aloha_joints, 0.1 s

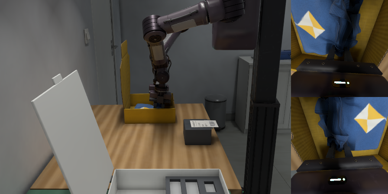R joints 75 29 -118 89 -50 -15 46, 436 -128 32, 6 4 -100, 97 22 7, 26. L joints 77 4 -125 84 -52 -17 93, 408 -1 29, 14 1 -99, -97 -21 -14, 26. Torso joints 841. Base. Camera 97 1368 554, 25 -92 -29, -97 -26 -3
[1.349, 0.061, -2.190, 1.468, -0.904, -0.305, 1.630, 0.24, 1.303, 0.512, -2.058, 1.560, -0.879, -0.261, 0.798, 0.24, 0.841, 0.000, 0.000, 0.000]

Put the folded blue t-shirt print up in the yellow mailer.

[1.344, 0.062, -2.186, 1.451, -0.901, -0.280, 1.615, 0.26, 1.302, 0.514, -2.058, 1.560, -0.877, -0.261, 0.797, 0.26, 0.841, 0.000, 0.000, 0.000]
